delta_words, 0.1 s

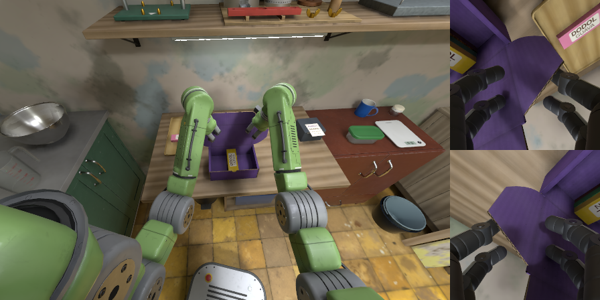R 141 504 539, -6 89 45, -72 27 -64, 44, tips 18 -30 147, 18 29 147, -18 32 147, -18 -30 147. L -79 505 521, 0 89 46, -81 -27 52, 45, tips 18 31 147, 18 -30 147, -18 -30 147, -18 30 147. Base. Camera 692, 0 77 64, 100 0 0

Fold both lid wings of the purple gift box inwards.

R left 2 near 3 cw 8 tipleft 3 close 1t500500500i500500500m500498500r500500500 L right 2 near 4 ccw 8 tipright 4 close 1t500499500i500500500m500500500r500500500 B500500500
